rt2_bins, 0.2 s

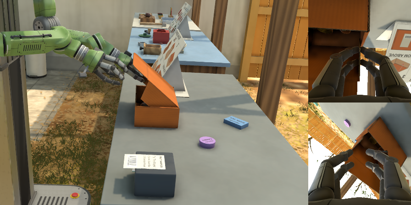R 376 -144 995, 88 -2 -48, -34 68 -65, 30, tips 18 -23 147, 18 23 146, -18 23 146, -18 -23 146. L 474 70 934, 85 1 -53, -2 100 -2, 0, tips 18 7 147, 18 -7 147, -18 -6 147, -18 7 146. Base. Camera 435 -1421 1384, 5 93 -36, 100 -3 6

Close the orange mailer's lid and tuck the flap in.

0 124 134 134 103 127 142 194 128 128 128 128 128 128 128 128 128 128 128 128 128 128 128 128 128 128 255 128 128 128 128 128 128 128 128 128 128 128 128 128 128 128
